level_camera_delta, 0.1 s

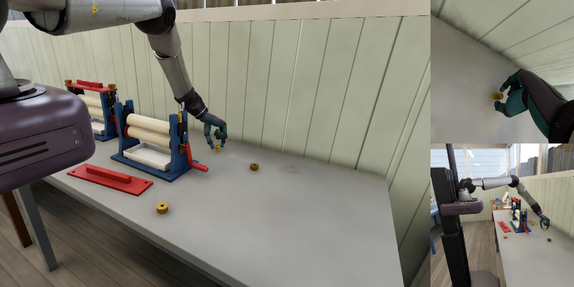R 17 368 834, 14 94 -31, 90 0 43, 13, tips 15 27 124, 15 67 125, 6 43 74, -10 41 66, -21 39 59. Base. Camera 397, 1 40 92, 100 -2 0

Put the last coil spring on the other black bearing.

R500502499500500500502t500498501i499502500m500500500r500500499l500500499 B500500500
